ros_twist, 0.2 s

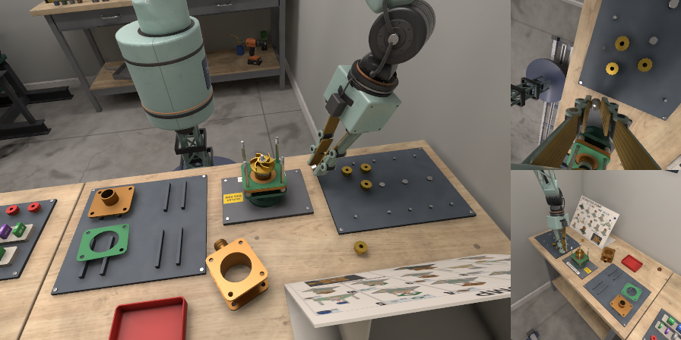R 424 -588 57, -28 12 -95, 19 -96 -18, 23. Camera 234 -1087 563, 4 70 -71, 99 -12 -7

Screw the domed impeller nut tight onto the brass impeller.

twist: {linear: {x: 0.016, y: -0.023, z: 0.011}, angular: {x: 0.29, y: -0.43, z: 0.20}}
gripper: {position: 0.013}
